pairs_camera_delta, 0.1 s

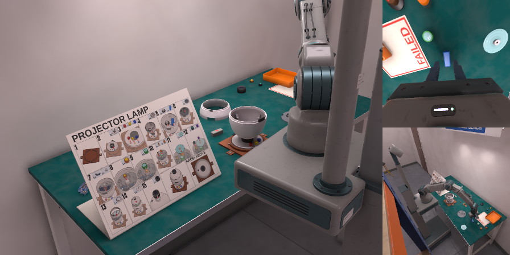R 510 -157 1765, 5 88 48, 48 40 -78, 33. Base. Camera 790, -5 -88 -48

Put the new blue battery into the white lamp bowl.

position x=+2 y=+13 z=+6 rotation rx=+0.0 ry=-0.4 rz=-0.2
